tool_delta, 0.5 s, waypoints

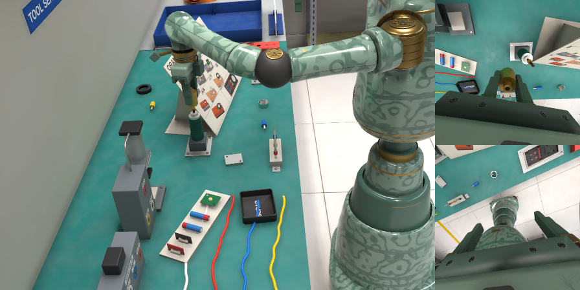R 203 567 1515, 0 100 0, 24 0 97, 110. L -146 705 1220, 0 100 -1, 33 0 94, 31. Base. Camera 930, -6 58 81, 99 10 0

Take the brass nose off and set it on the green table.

R500500500500500500500 L475456608500499516490
